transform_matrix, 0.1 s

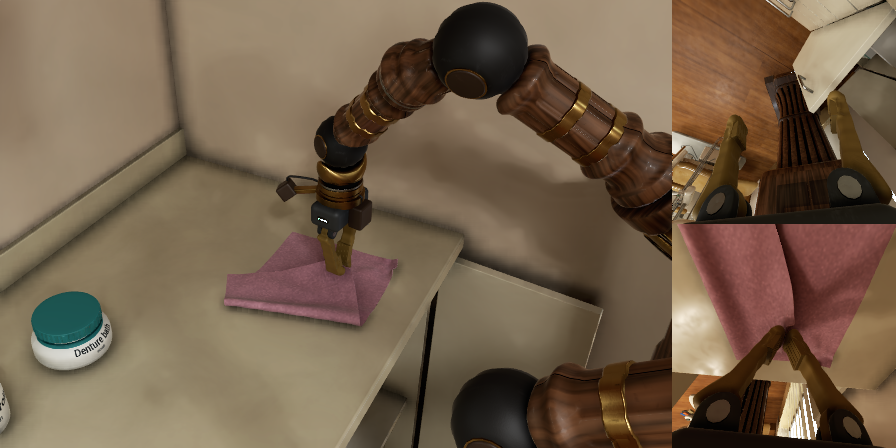R 353 -557 945, 0 0 -100, -79 -62 0, 2. L 430 -4 1034, 0 0 -100, 0 -100 0, 100. Camera 648 262 1631, -27 -77 -58, -95 32 2
right matrix: 0.618 -0.786 -0.001 0.353 -0.786 -0.618 0.001 -0.557 -0.001 0.000 -1.000 0.945; gripper: 0.002
left matrix: 1.000 0.001 -0.003 0.430 0.001 -1.000 0.004 -0.004 -0.003 -0.004 -1.000 1.034; gripper: 0.100

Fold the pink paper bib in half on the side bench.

right matrix: 0.502 -0.865 -0.002 0.320 -0.865 -0.502 0.002 -0.582 -0.003 0.001 -1.000 0.954; gripper: 0.000
left matrix: 1.000 0.001 -0.001 0.430 0.001 -1.000 0.003 -0.004 -0.001 -0.003 -1.000 1.034
